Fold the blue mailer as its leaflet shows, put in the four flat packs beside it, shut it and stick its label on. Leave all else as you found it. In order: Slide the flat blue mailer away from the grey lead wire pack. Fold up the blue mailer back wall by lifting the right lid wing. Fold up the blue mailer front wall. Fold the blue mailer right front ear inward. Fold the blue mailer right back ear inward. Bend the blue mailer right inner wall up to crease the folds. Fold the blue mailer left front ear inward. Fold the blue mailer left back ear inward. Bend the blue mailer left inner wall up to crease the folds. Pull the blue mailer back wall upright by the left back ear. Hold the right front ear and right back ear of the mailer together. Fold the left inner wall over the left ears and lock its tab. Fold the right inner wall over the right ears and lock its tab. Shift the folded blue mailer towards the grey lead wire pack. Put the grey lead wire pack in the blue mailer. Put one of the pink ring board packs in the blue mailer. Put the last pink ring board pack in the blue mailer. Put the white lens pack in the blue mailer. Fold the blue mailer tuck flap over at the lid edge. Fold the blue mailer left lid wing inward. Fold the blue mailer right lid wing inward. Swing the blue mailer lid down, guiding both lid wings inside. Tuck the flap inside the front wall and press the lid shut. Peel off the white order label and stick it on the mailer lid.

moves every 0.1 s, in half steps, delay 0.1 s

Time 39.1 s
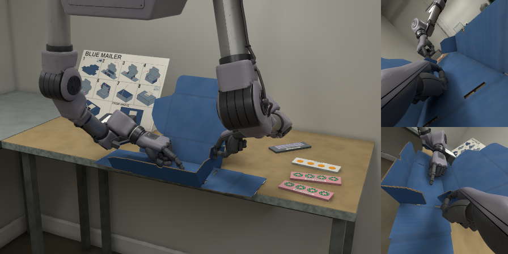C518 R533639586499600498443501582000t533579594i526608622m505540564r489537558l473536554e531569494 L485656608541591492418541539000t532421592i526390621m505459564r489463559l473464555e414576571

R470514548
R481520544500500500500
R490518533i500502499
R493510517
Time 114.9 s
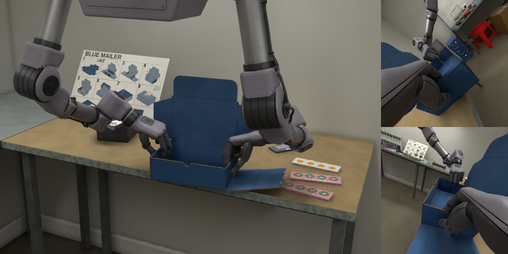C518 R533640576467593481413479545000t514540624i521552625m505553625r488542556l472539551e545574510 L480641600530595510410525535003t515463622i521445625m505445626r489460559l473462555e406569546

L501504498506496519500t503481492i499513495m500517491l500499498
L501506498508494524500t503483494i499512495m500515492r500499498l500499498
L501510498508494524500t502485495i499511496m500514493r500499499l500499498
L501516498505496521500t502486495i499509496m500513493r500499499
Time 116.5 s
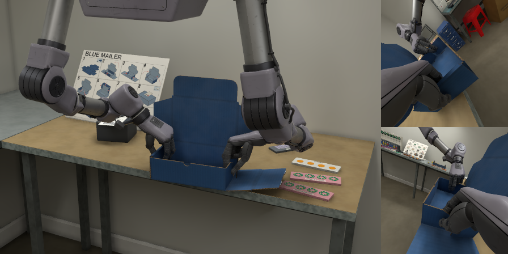C518 R533640575467592480413479545000t514540624i521552626m505553625r488543556l472540551e545574509 L481643600509598518405502531005t515466624i521447625m505447626r488457555l472460551e411569542

R495500488496510503500m500492496 L500502509497510501500
R495500488497512501500t503518493 L502502513497512501500
R494502486497512501500t503517493 L503502511500510500500
R496500491497510501500m500493496 L504504509500508500500
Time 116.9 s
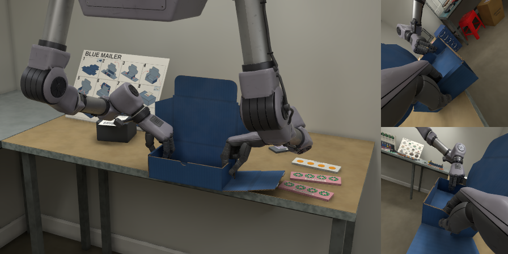C518 R532640574466592481416479550000t514539624i521552626m505553625r488543556l472540551e544574506 L481642601510598517407503537005t515467624i521447624m505447626r488457555l472460551e411570545

R497496492i499491496 L504512505
R500490496t502513495i499493497m500495497 L503518504
Rt501505499i500498499m500498499 L502520501
Rt501500500i500501500m500501500
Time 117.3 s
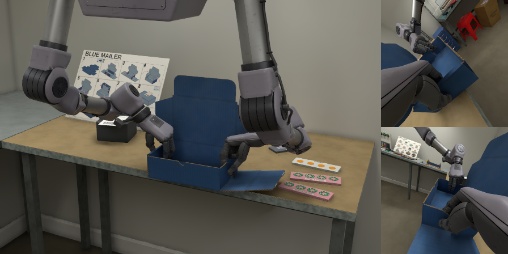C518 R531639573465592482418480554000t514539624i521552625m505553625r488543556l472540551e544573503 L481643602511598517409503541004t515467624i521448624m505448625r488457554l472460551e412571547

R504498497
Rt500500499i500501500m500501500
Rt500499500m500501500
Rt500497500i500503500m500503500
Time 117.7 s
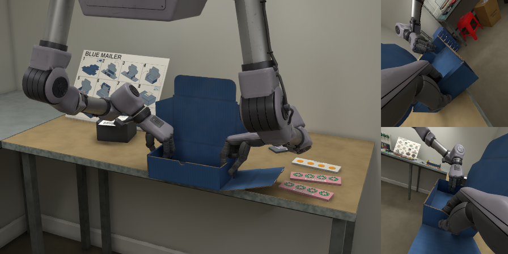C518 R531638572465592481418480554002t514537624i521554626m505554626r488543556l472540551e544573503 L481643602511598517409503541004t515468624i521448624m505448625r488457554l472460551e412571547

Rt501493500i501508500m500507500r500499503l500499503
Rt501491500i501511500m500510500r500498506l501498505
Rt501489500i501512500m500512500r500497507l501498506
Ri501509500m500509500r500499506l500499505
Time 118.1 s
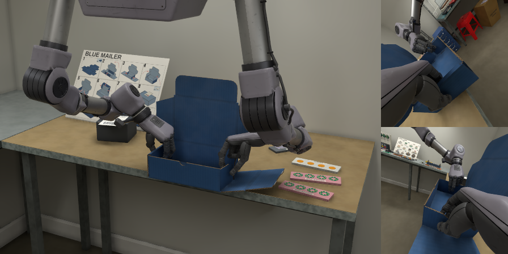C518 R531638572465592481418479554018t515530624i522562626m505562625r488541560l473538555e544573503 L481643602510598517409502541004t515468624i521448624m505449625r488457554l472460551e412571546

Rt500496500r500500504
Rr500500503l500500502
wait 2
Rl500500501
R502498501
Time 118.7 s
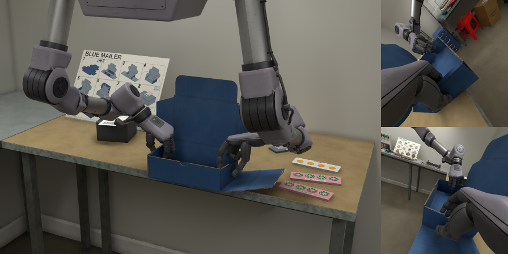C518 R531638572465592481418479554030t515524624i522569626m505569625r489540566l473538559e544573503 L481643602510598517409502541004t515468624i521448624m505449625r488457554l472460551e412571546

R500488500
R499478497
R498464495
R498454495
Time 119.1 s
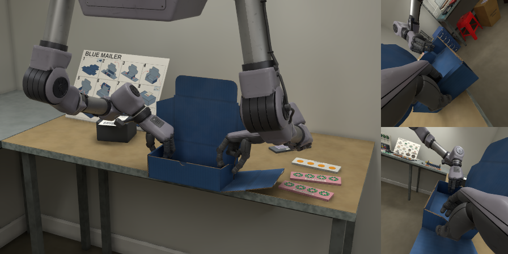C518 R531635572465592481418480554030t515524624i522569626m505569625r489540566l473538560e544573502 L481643602510598517409502541004t515468624i521448624m505449625r488457554l472460551e412571546

R497446494
R499446493t500499500i500501500m500502500
R506444492t500495500i500505500m500505500
R515442485t500492500i501508500m500508500
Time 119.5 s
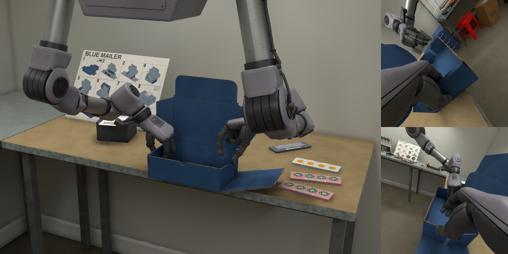C518 R530625571465592482418480554031t515524624i523570626m505570625r489540566l473538560e545571497 L481643602510598517409502541004t515468624i521448624m505449625r488457554l472460551e412571546

R521452459t500489500i501510500m500510500
R525470430502502501500t500489500i501511500m500511500
R528494411506512501500t500490500i501510500m500510500
R532514408512522499500
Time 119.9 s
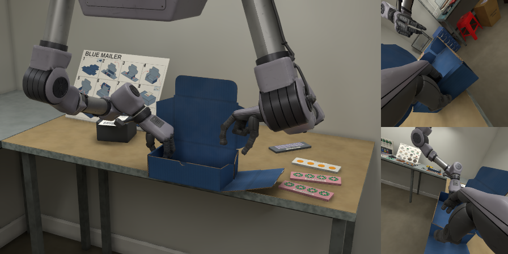C518 R535616561465592483419479555055t515512624i524582626m505582626r489540566l473538560e552566487 L481643602510598517409503541004t515468624i521448624m505449625r488457554l472460551e412571546

R539532412519534499500
R545544422524540497500
R550554429524544497500
R550558434523544494500
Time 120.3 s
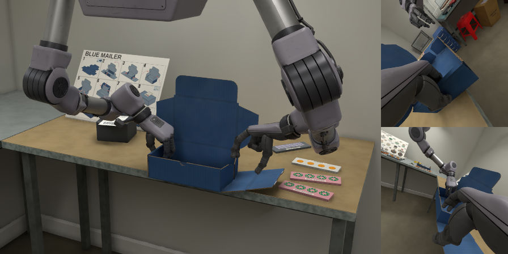C518 R543622545464593504434471569064t515507624i524587626m505587626r489540566l473538560e559548465 L481643602511598517409503541004t515468624i521448624m505449625r488457554l472460551e412571547

R550562434523544494500
R549566433523544494500
R544572446525544495500
R537580459526544493500
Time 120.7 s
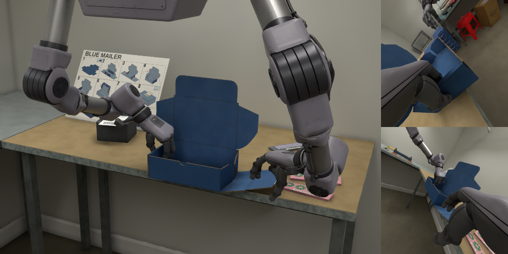C518 R553635532471591529456460581065t515507624i524587626m505587626r489540566l473538560e552543457 L481643602510598517409502541004t515468624i521448624m505449625r488457554l472460551e412571547

R522588484526544493500
R508592506522540493500
R497578519513528496500
R497558519507514499500
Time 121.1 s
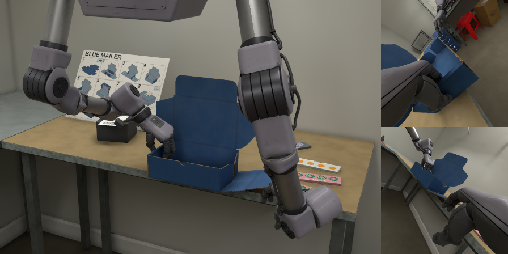C518 R558652530486585551479447582065t515507624i524587626m505587626r489540566l473538560e539555466 L481643602510598517409502541004t515468624i521448624m505449625r488457554l472460551e412571547

R499528511
R501510507
R499502502498500499500
hold
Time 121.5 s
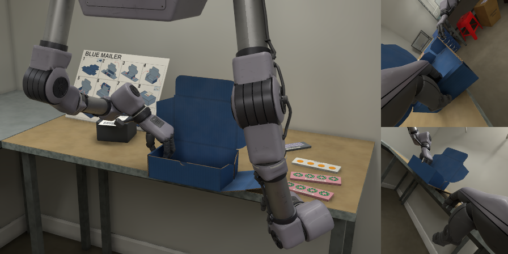C518 R558657532487584553482446582065t515507624i524587626m505587626r489540566l473538560e537562475 L481643602510598517409502541004t515468624i521448624m505449625r488457554l472460551e412571546

hold
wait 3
R503500504
hold
hold
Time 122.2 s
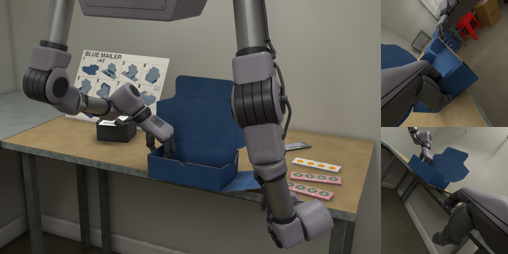C518 R557657532488584552482446582065t515507624i524587626m505587626r489540566l473538560e537561474 L481643602510598517409502541004t515468624i521448624m505449625r488457554l472460551e412571547

hold
R506504514
R509510530
R513516545
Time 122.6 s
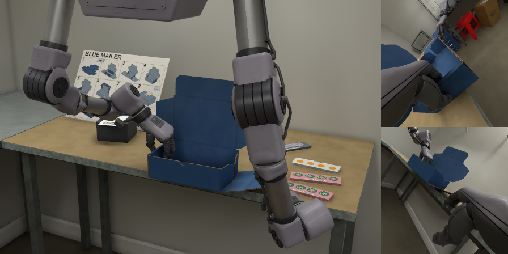C518 R558658533488584552482446582065t515507624i524587626m505587626r489540566l473538560e537562475 L481643602510598517409502541004t515468624i521448624m505449625r488457554l472460551e412571547

R514518546
R514516543
R511510535
R509486518
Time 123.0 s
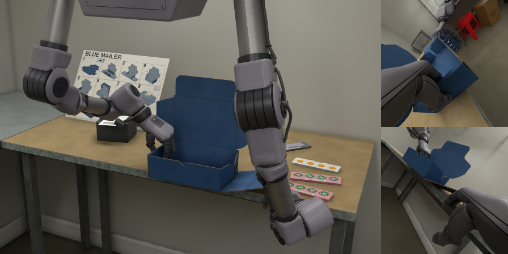C518 R561661542488584553481446582065t515507624i524587626m505587626r489540566l473538560e539566482 L481643602510598517409502541004t515468624i521448624m505449625r488457554l472460551e412571546

R508462506
R504448497
R498444504
R496444512
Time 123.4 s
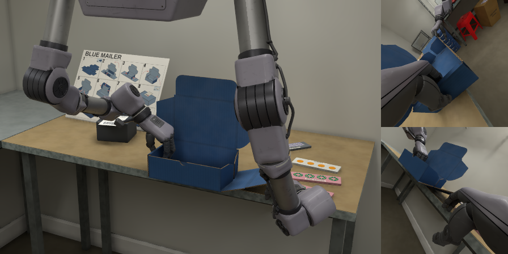C518 R562654545488584552481447582064t515507624i524587626m505586626r489540566l473538560e539563477 L481643602510598517409502541004t515468624i521448624m505449625r488457554l472460551e412571547

R494444520
R486438522
R472432519
R457432518
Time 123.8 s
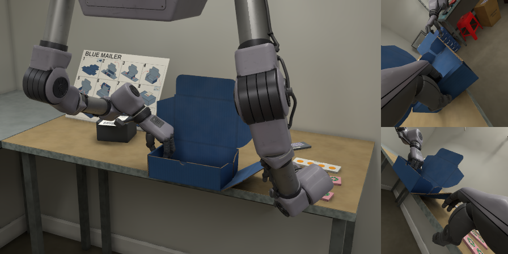C518 R559641548488585552481447582065t515507624i524587626m505587626r489540566l473538560e537556468 L481643602511598517409503541004t515468624i521448624m505449625r488457554l472460551e412571547

R445436523
R438450528
R434466531
R438484528
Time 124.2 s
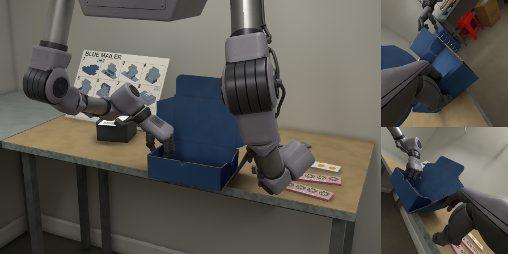C518 R548630553488585552482447583065t515507624i524587626m505587626r489540566l473538560e531550460 L481643602511598517409503541004t515468624i521448624m505449625r488457554l472460551e412571547

R444496525i500500499
R455504522502496501500
R466506518502492501500
R479506514500486500500i500501500
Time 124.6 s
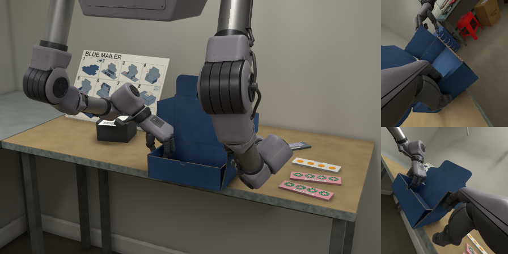C518 R538629558488584552481446582064t515507624i524586625m505587626r489540566l473538560e520551462 L481643602510598517409502541004t515468624i521448624m505449625r488457554l472460551e412571547

R482504513500482500500t500499500i500502500m500501500
R485502515498476499500
R484502518500470500500
R485506524504460502500i500502501
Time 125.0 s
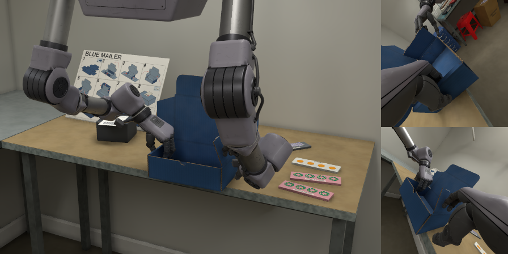C518 R533629561481584550469446579065t515506624i524585625m505587626r489540566l473538560e522554465 L481643602510598517409502541004t515468624i521448624m505449625r488457554l472460551e412571547

R487512529508452506500i500503501
R489514537508450506500i500505501
R488516544506448505500t500502500i500501500m500498500
R484518548498450499500t500504500i500498500
